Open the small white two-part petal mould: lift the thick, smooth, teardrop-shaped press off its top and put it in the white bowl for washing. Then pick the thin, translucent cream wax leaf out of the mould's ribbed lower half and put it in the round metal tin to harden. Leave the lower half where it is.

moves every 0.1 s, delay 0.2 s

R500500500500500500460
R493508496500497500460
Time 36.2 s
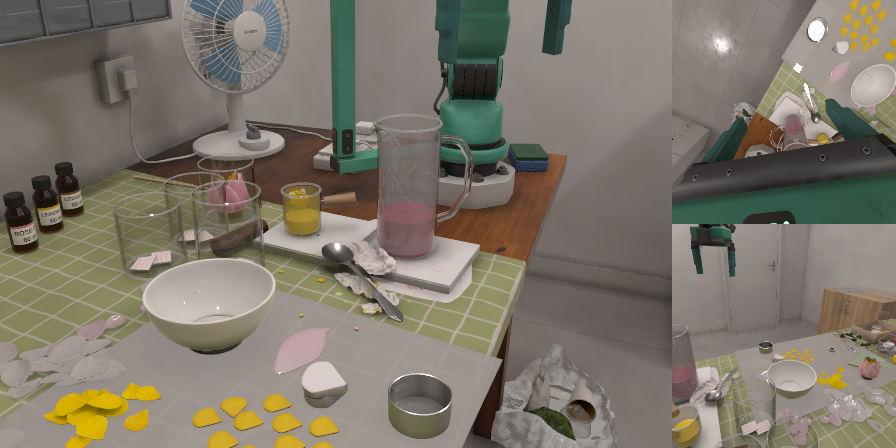C524 R543527411500600500406500466110

R483521489500492500460
R471535483500486500469
R464544478500483500500
R460548476500481500500
R459550475500480500500
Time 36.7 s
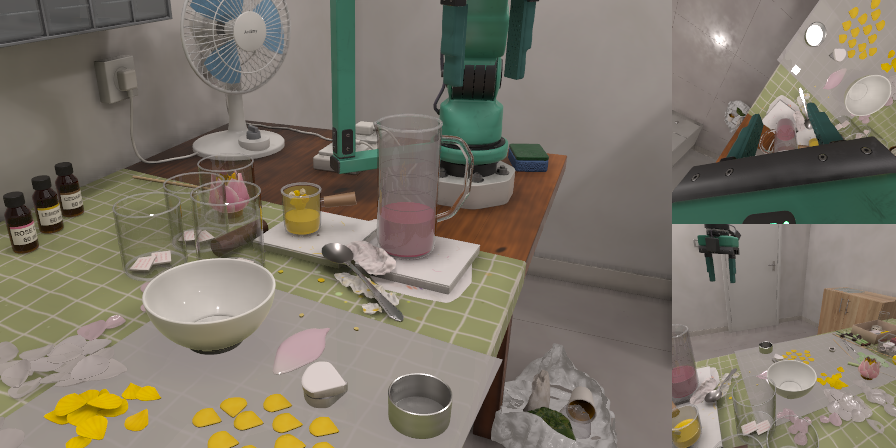C524 R537533407500600500410500457054

R458550475500480500500
R459550474499480500500
R458551474499480500500
R458551474499480500500
R459551475500480500500
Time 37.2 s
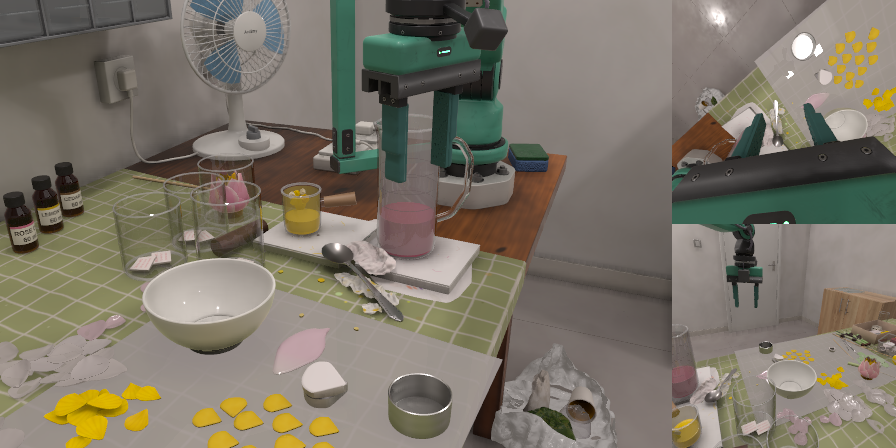C524 R520554397500600500425500434054

R460552476500481500500
R463554477499482500500
R465557479499483500500
R471556483499486500500
R479554487500490500500
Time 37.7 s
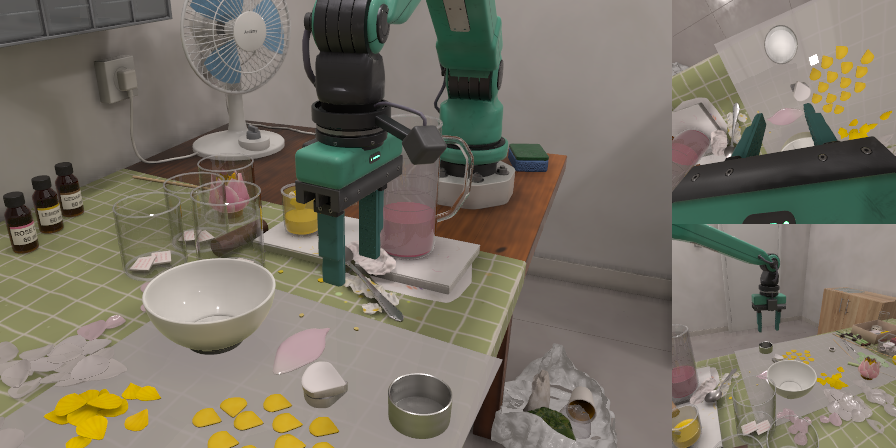C524 R504575387500600500446500416054

R488542492500494500500
R494526496
R497512498
hold
hold
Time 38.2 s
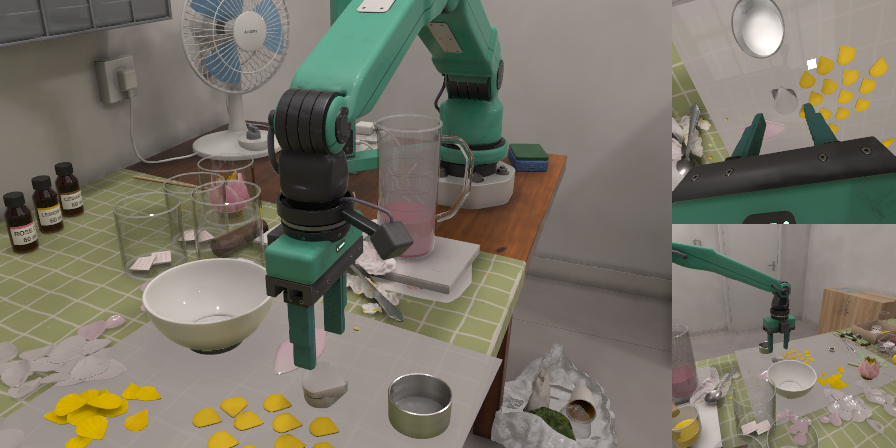C524 R497593383500600501456501410054

hold
hold
R500512500500502500500
R500523499500503500500
R500529499500504500500
R500525499
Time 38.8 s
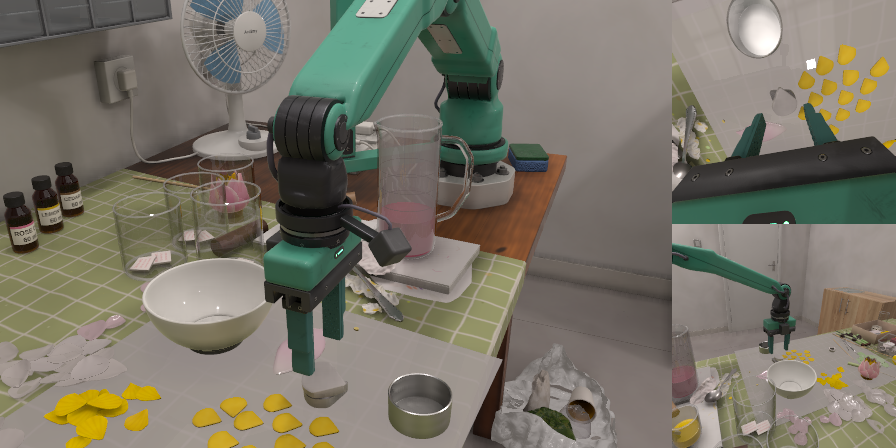C524 R496595383500600500455500411054

R500517499
R500510500
hold
hold
hold
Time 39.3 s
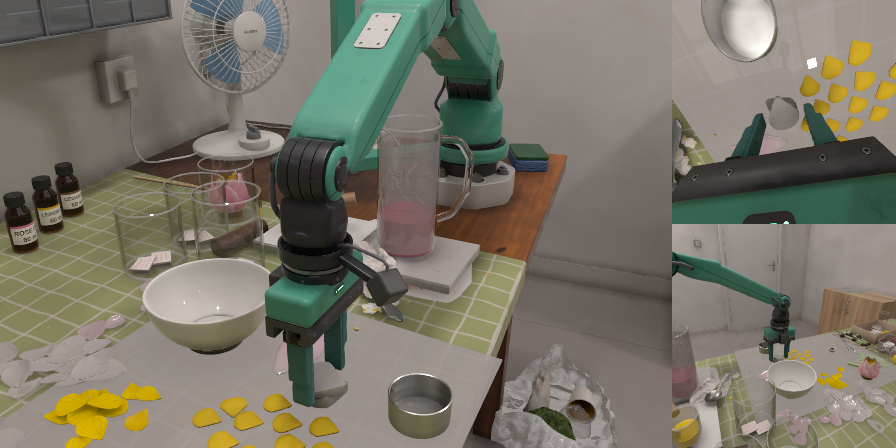C524 R496603383500600500453500412054

R500500500500500500496
hold
hold
R500500500500500500496
hold
R500500500500500500496
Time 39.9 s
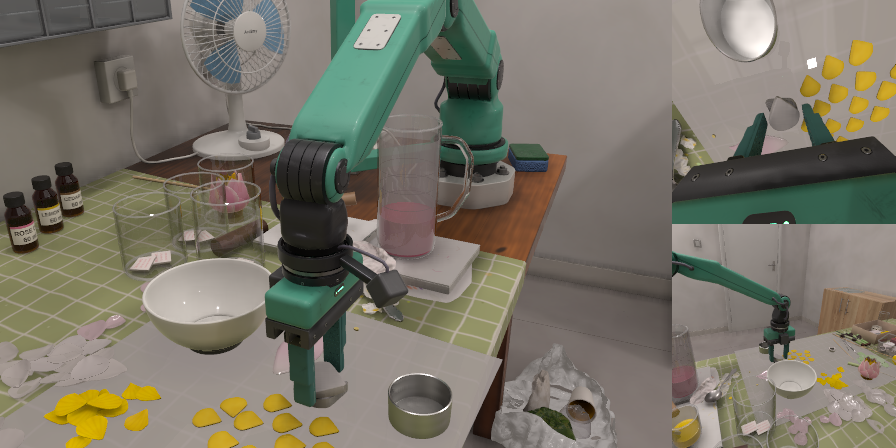C524 R496603383500600500453500412050

hold
R500500500500500500496
hold
R500500500500500500496
hold
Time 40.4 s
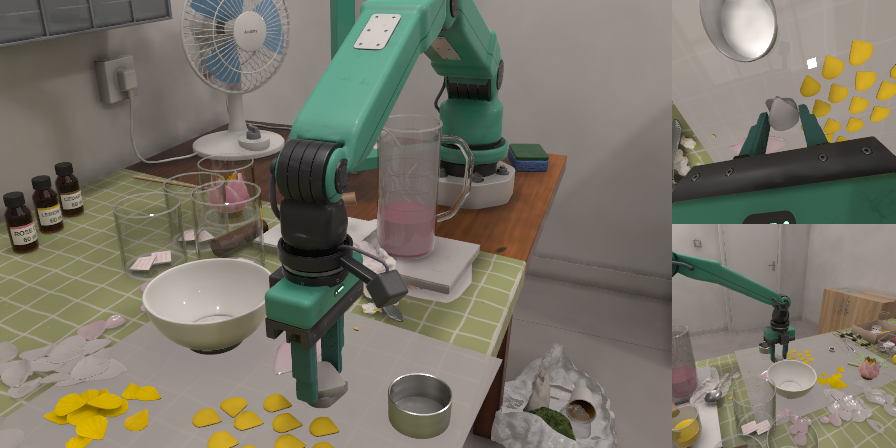C524 R496603383500600500453500412040

R500500500500500500496
hold
R500500500500500500506
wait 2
R500491500
R499481500
R496465503
R490455507
R478456517
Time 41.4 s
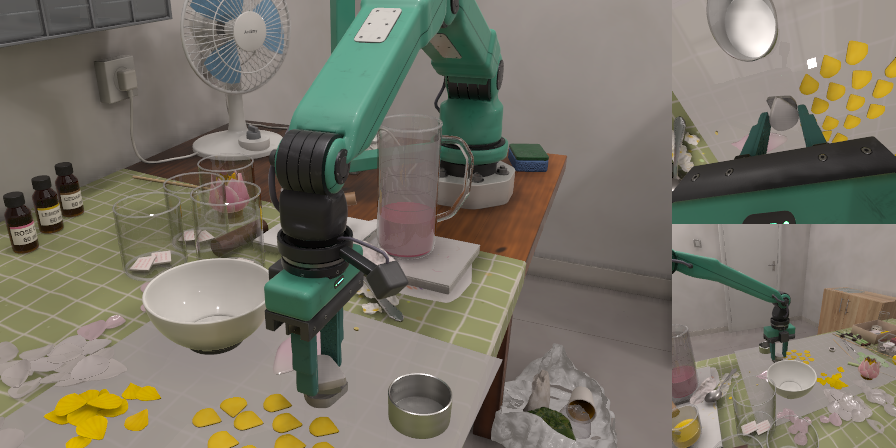C524 R496600383500600500453500412039

R466466527
R455480536
R450491540
R447497542
R448499542
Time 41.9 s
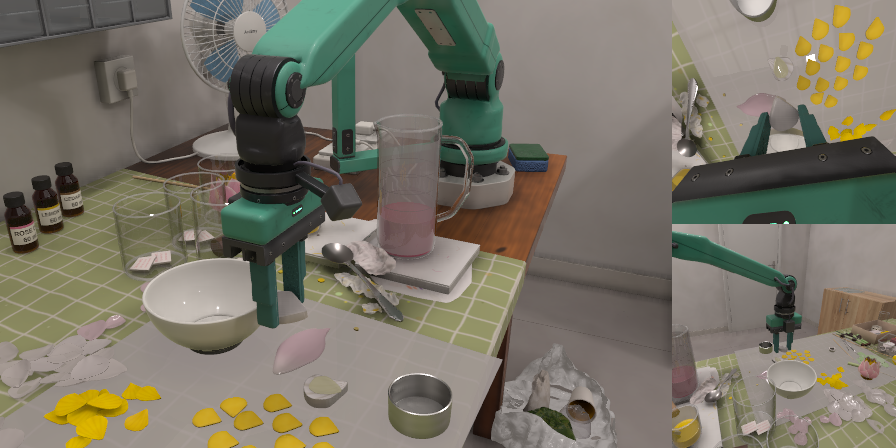C524 R485586392500600500453500412039

R451500539
R458500534
R471500523
R484500512
R494500505
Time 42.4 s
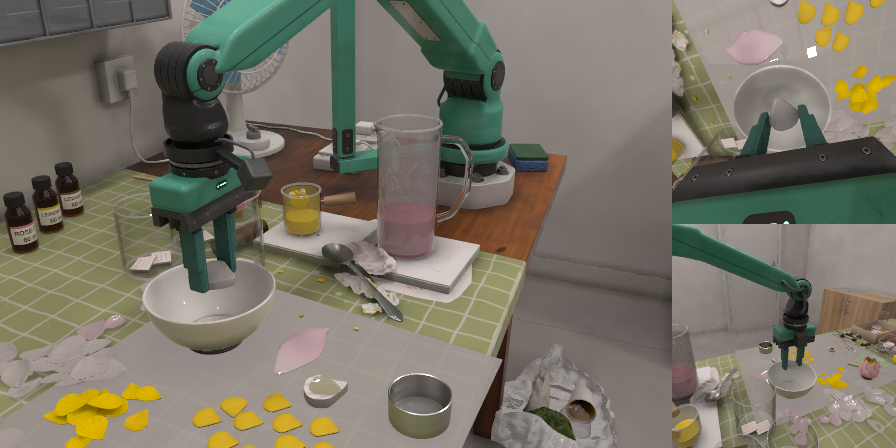C524 R465586408500600500453500412039

hold
hold
hold
R501517500
R502533500
R503544500
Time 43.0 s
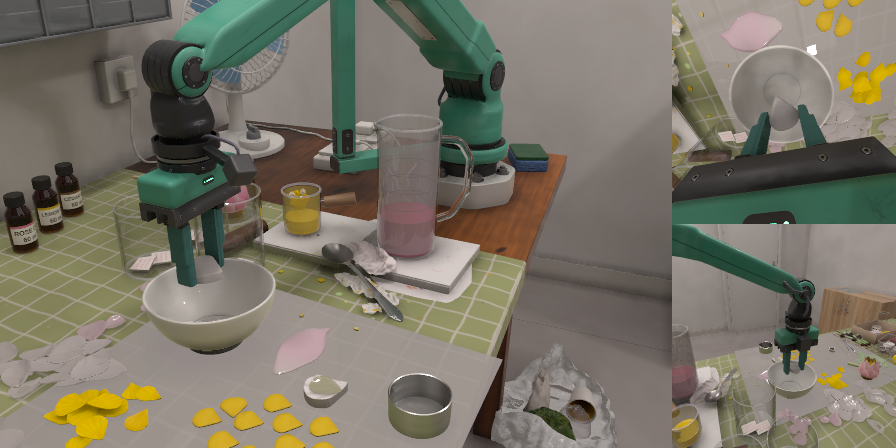C524 R463586410500600500453500412039

R502542500
R501533500
R501524501
R501514500
R500508500500500500510
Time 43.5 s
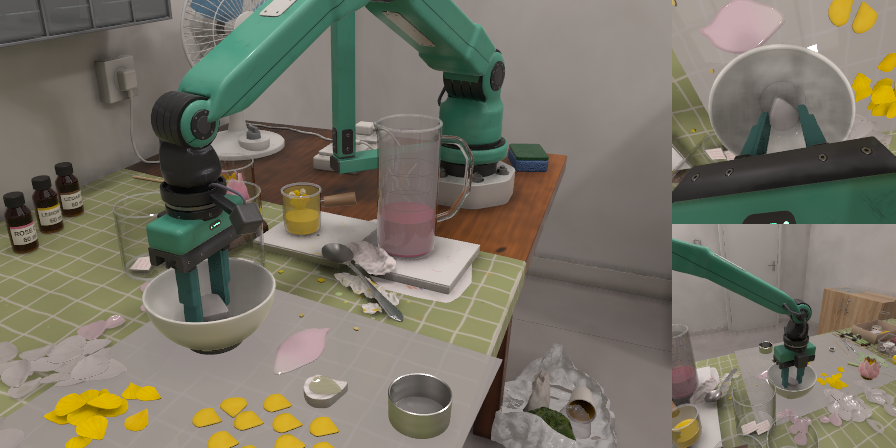C524 R463600410500600500453500412039

R500504500500500500509
R500501500
hold
hold
hold
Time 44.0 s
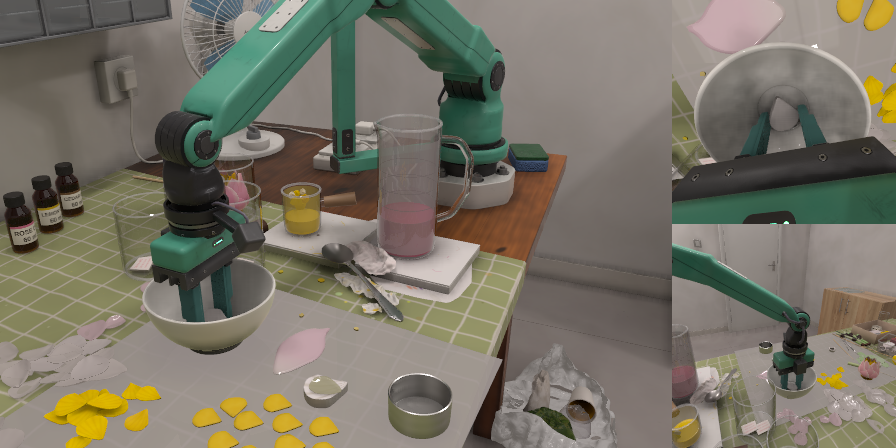C524 R463604410500600500453500412039

hold
hold
R500483500
R501465499500500500496
R508451492500503500500
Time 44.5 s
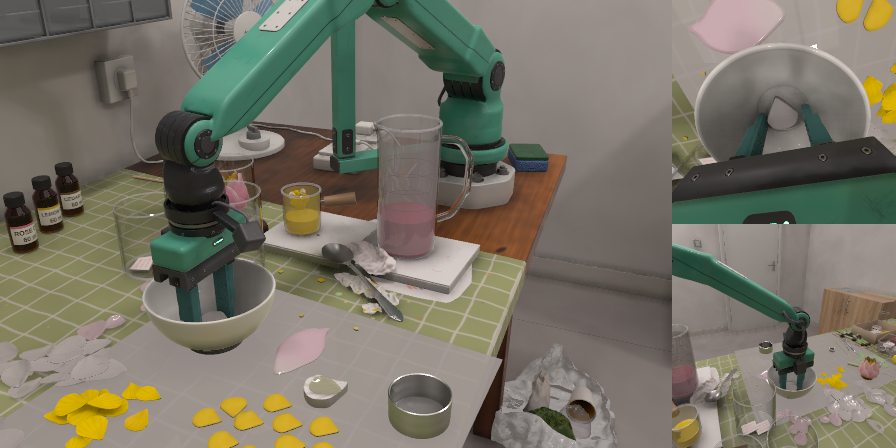C524 R463603410500600500453500412047

R518451484501507499500
R532465473502512498497
R542480465503516498500
R548493460504518498500
R550501458505519499500
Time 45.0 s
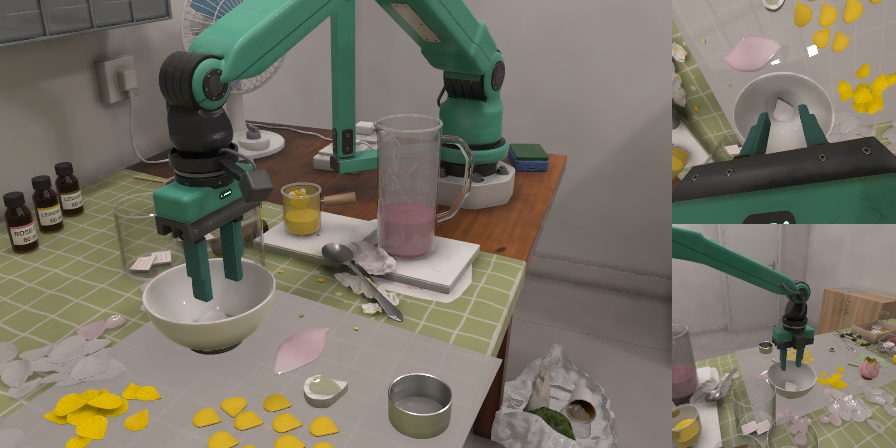C524 R470587404501600501445502416040

R550510458505519499500
R547520460505518500500
R540528466504515500500
R532530473503512500500
R521523482502508500500
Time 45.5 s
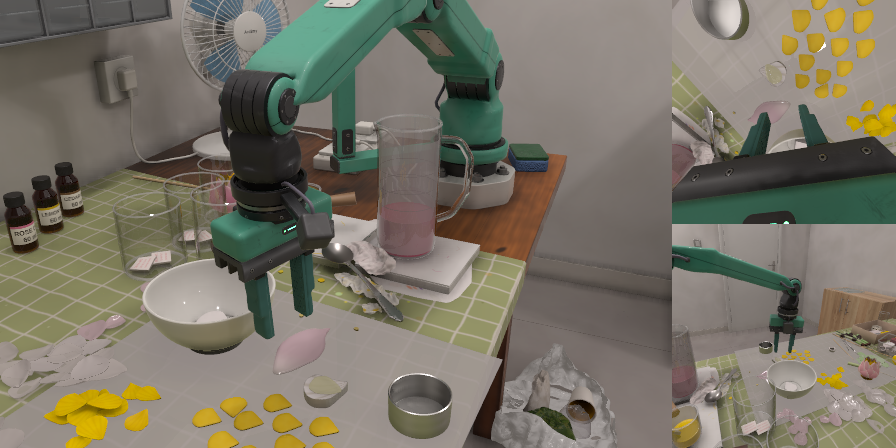C524 R489590387504600507426508434040

R511514490
R504506496500502500500
hold
R500501500
hold
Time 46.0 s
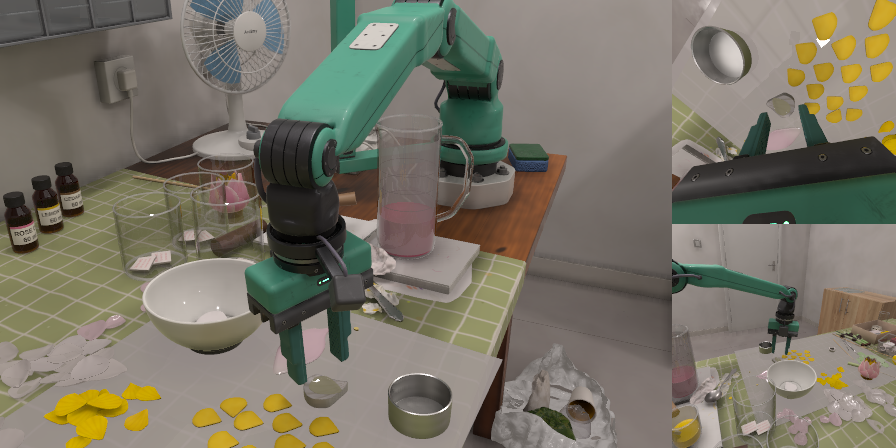C524 R496597381504599509420509441040

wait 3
R500508501
R500516502500499500500
R500520503
R500518502
R500514501
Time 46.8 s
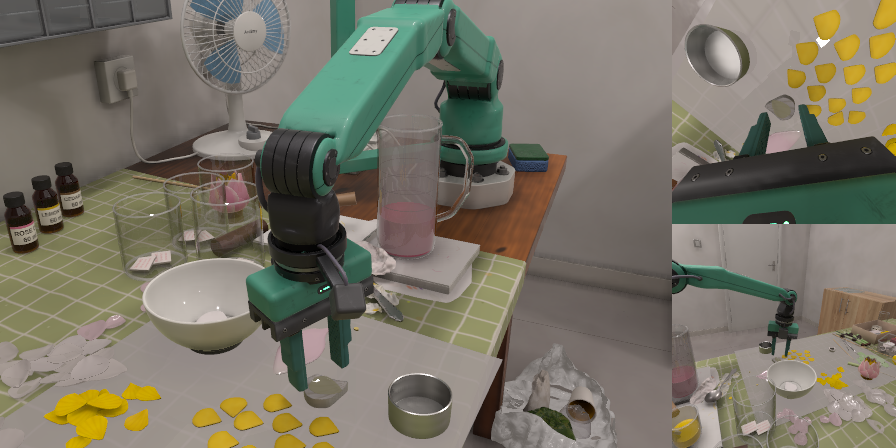C524 R496600382504599509420509441040

R500510500
R500506500
hold
hold
hold
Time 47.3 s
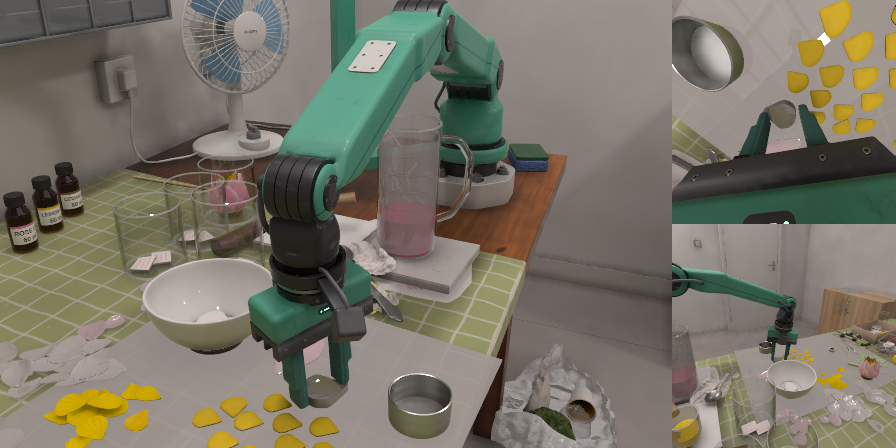C524 R496605382504599509420509440041

R500500500
hold
R499500499
R498500498
R497500498
R497500497
R497501498
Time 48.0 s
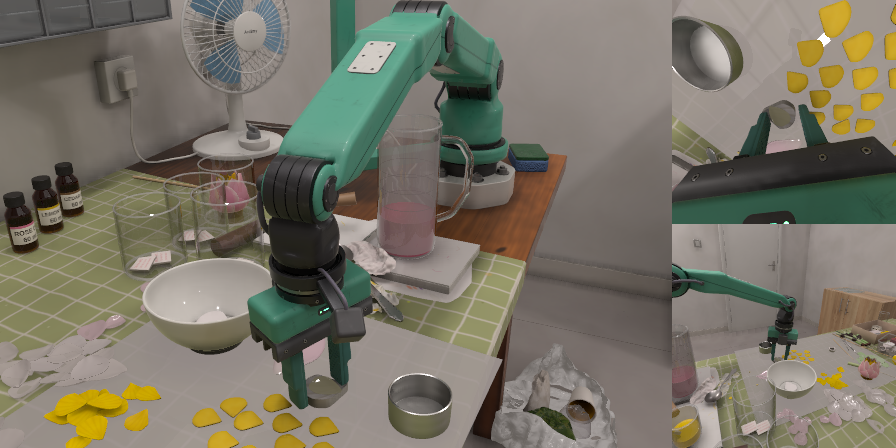C524 R496605382504599509420509440040

R497501497
hold
hold
hold
hold
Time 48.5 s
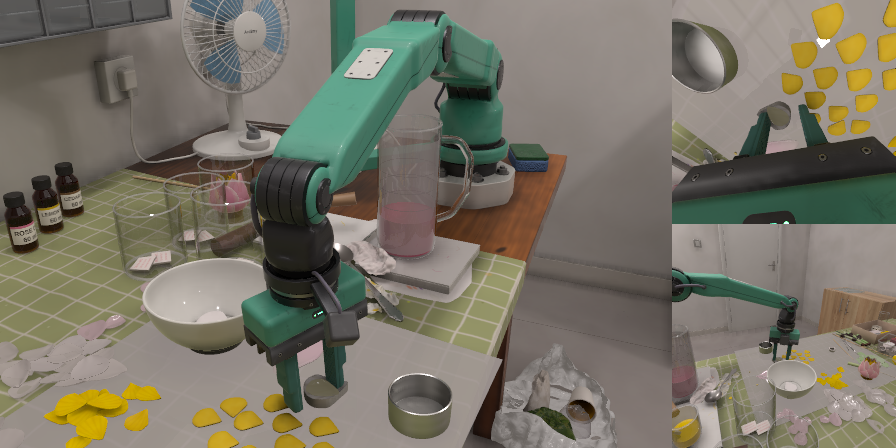C524 R495605381504599509420509440040

R500500500500500500497
R500500500500500500496
hold
R500500500500500500497
hold
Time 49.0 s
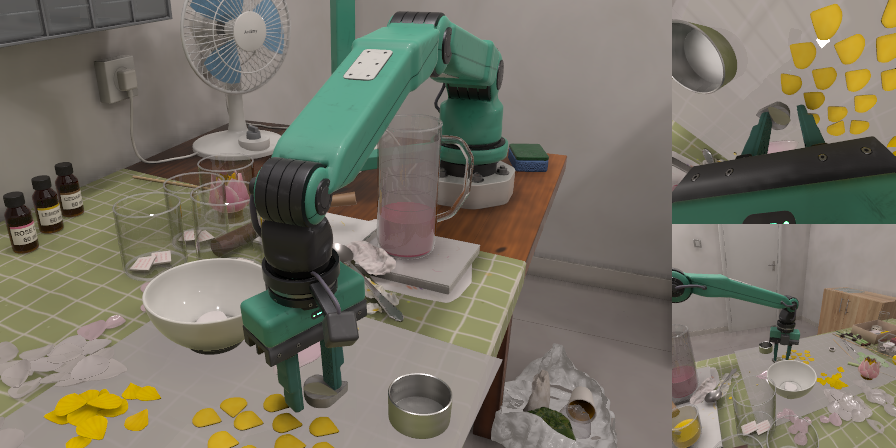C524 R495605381504599509420509440036

R500500500500500500497
hold
R500500500500500500497
hold
R500500500500500500497
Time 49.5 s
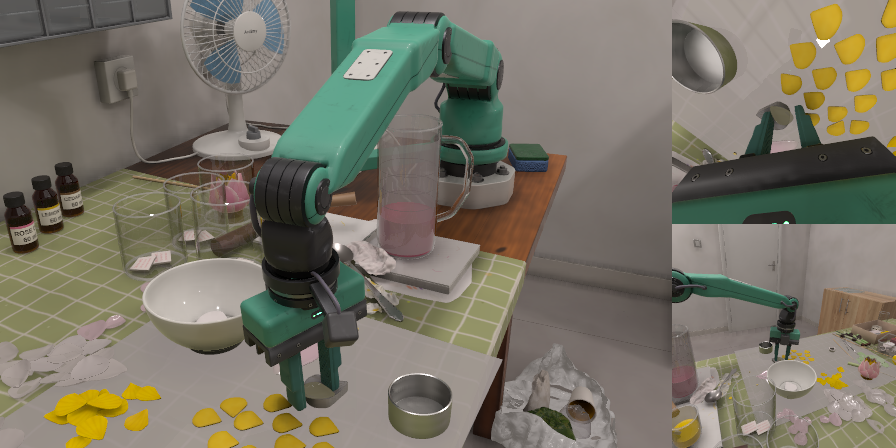C524 R495605381504599509420509440030

hold
hold
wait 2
R500494500
R502486499
R511474496499500501500
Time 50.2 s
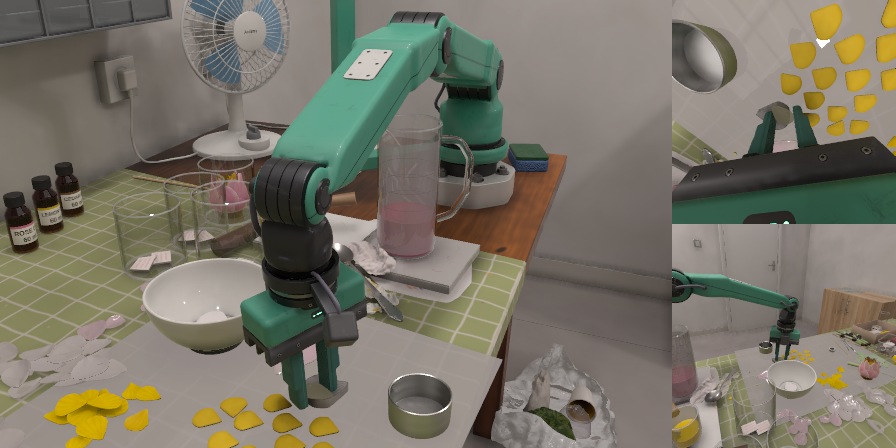C524 R495605381504599509420509440026

R523467493498500501500
R540472489496500502500
R553483486495500503500
R558494485494500503500
R554499486494500502500
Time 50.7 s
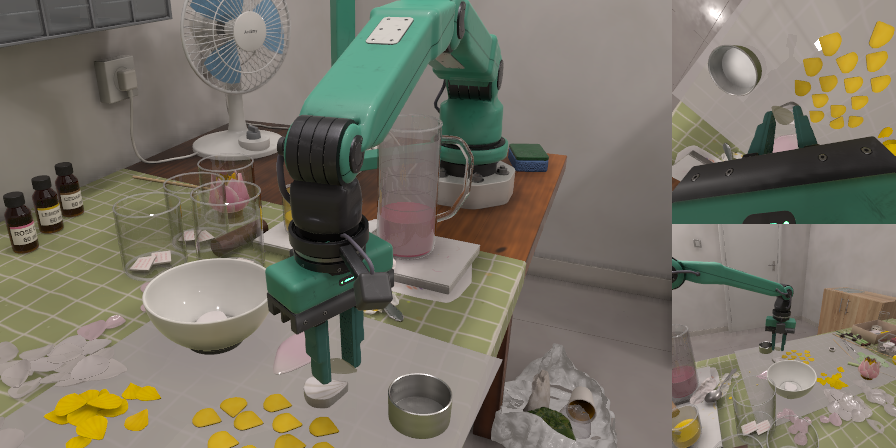C524 R503595378503600506420506440026

R538501490
R522501494
R509501497499500500500
hold
R500500500
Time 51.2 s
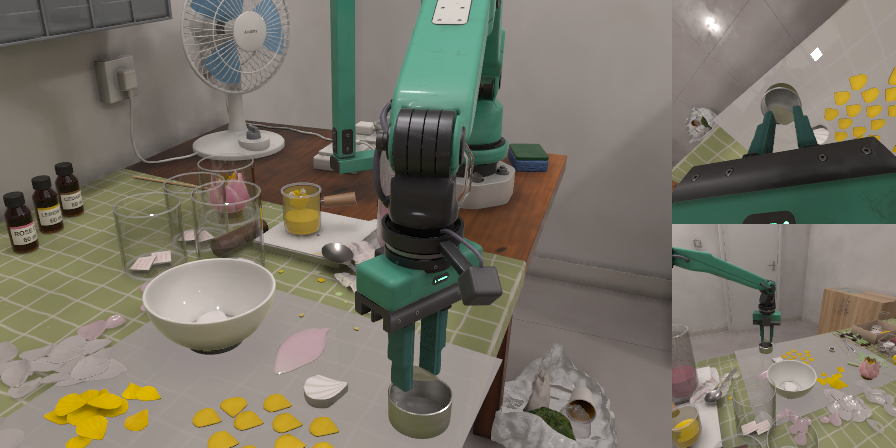C524 R520595373500600500420500440026

hold
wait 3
R501507500
R502515500
R502521501
R501521501
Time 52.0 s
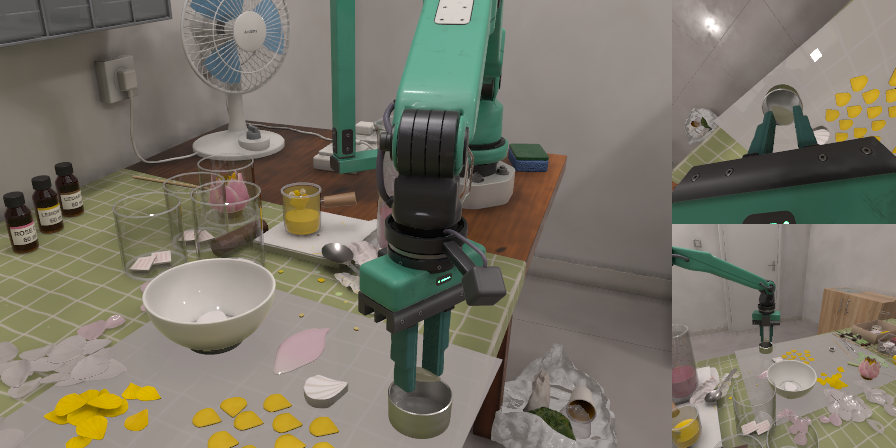C524 R520595373500600500420500440026

R500519500
R500515500
R500510500
R500505500500500500503
hold
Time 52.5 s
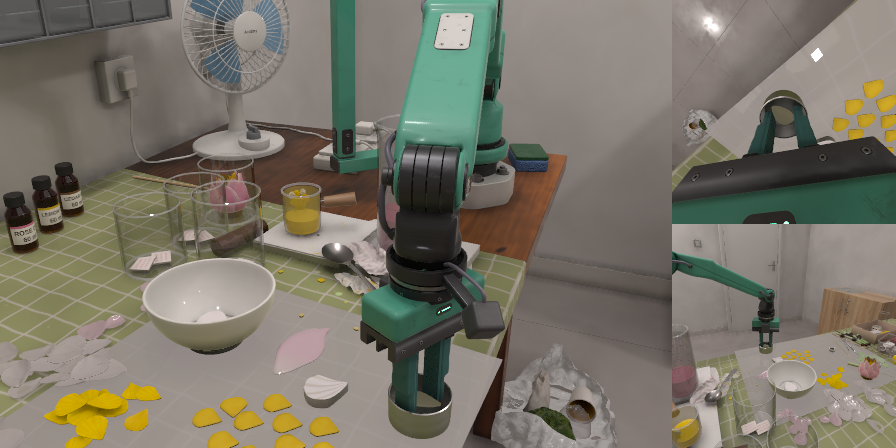C524 R520603373500600500420500440026

hold
hold
hold
hold
R500500500500500500497
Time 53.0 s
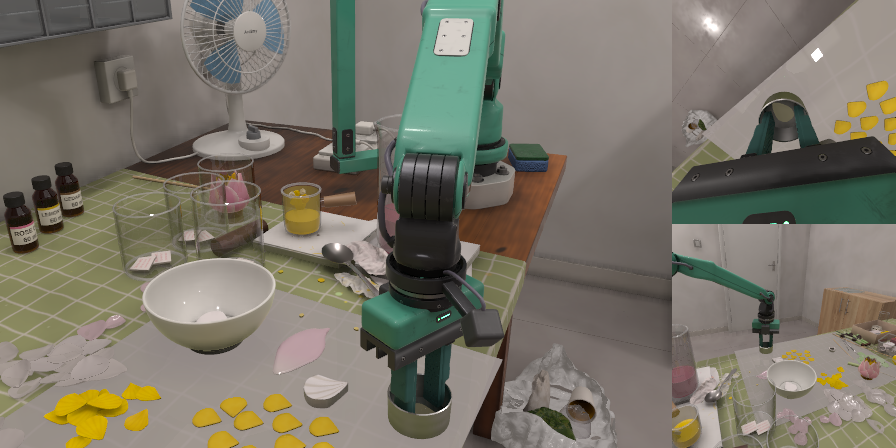C524 R520604373500600500420500440029

hold
hold
hold
hold
hold
